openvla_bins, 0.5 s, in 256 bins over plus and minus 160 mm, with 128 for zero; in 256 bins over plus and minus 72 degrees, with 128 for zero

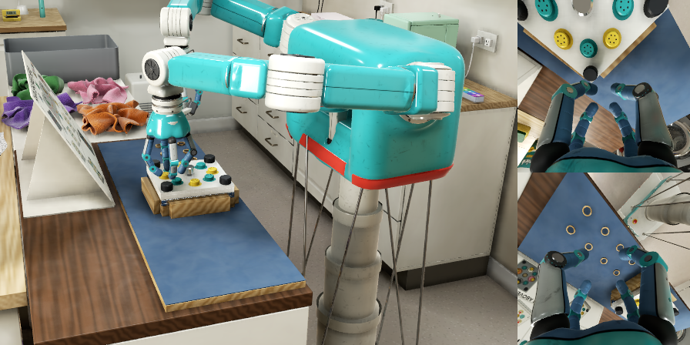R -200 -162 1695, -2 92 39, 38 37 -85, 60, tips 0 -36 123, 37 0 123, 0 37 123, -37 0 123. L -180 -6 1371, -2 92 39, 95 -11 30, 30, tips 0 22 123, 21 0 122, 0 -21 122, -21 0 122. Base. Camera 656, 3 -92 -39

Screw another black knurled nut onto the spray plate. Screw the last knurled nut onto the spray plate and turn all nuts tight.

128 128 128 128 128 128 121 128 128 128 128 128 128 128 128 128 128 128 128 119 129 149 128 125 127 70 128 128 128 128 128 128 128 128 128 128 128 128 128 128 128
